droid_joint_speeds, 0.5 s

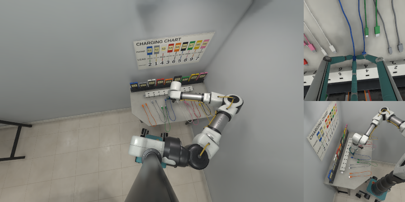R joints 87 37 -113 120 69 -69 16, 499 -82 39, 10 2 -99, 31 95 5, 11, tips 0 -11 199, 10 6 199, -11 6 198. Torso joints 442. Base. Camera 36 4 1091, 35 7 -93, 20 -98 0

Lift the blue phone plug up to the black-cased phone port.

[0.11, 0.19, 0.03, 0.14, -0.04, 0.00, -0.14, 1.00, 0.000, -0.005, 0.000, 0.006, 0.000, 0.002, -0.006, 0.004, 0.002, 0.000, 0.000, 0.000, 0.000]
